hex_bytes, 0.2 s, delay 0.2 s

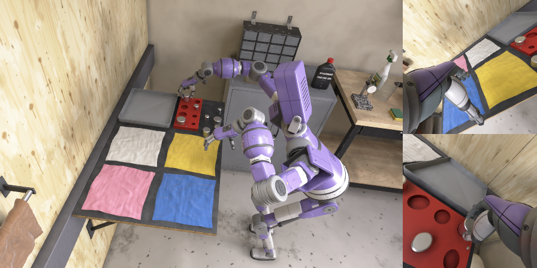R 2 1026 1412, 0 100 0, -100 0 9, 30, tips 14 25 124, 24 69 125, 7 70 125, -10 43 56. L 162 884 864, 0 100 0, 100 0 -8, 96, tips 15 12 123, 21 -106 124, 4 -106 125, -13 -107 122. Base. Camera 1980, 6 69 72, 100 -9 0

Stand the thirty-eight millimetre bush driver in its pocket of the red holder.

800801831800800800D84800800800800800800800800800800800800800800800800800800000800800800800800800800800800800800800800800800
